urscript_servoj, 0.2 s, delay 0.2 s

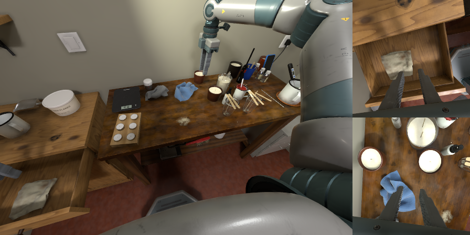R joints 114 38 -114 75 -70 86 -58, 706 -325 326, 0 0 -100, -100 0 0, 40. L joints 101 93 -97 129 88 -96 30, 377 522 229, 1 8 -100, -10 -99 -8, 34. Torso joints 704. Base. Head -14 50. Camera 129 -18 671, 62 -16 -77, -25 -97 0
servoj([1.9817, 0.6659, -1.9908, 1.3093, -1.2222, 1.5058, -1.0103]) # right
rq_move(176) # right
servoj([1.7695, 1.6256, -1.6924, 2.2463, 1.5363, -1.6800, 0.5209]) # left
rq_move(186) # left
set_torso([0.704])
set_base([0.000, 0.000, 0.0000])
set_head([-0.2509, 0.8783])

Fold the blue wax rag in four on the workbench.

servoj([1.8521, 1.4597, -1.6432, 2.2584, 1.7208, -1.7150, 0.5429]) # left
set_base([0.000, 0.000, 0.0002])
set_head([-0.2514, 0.8766])
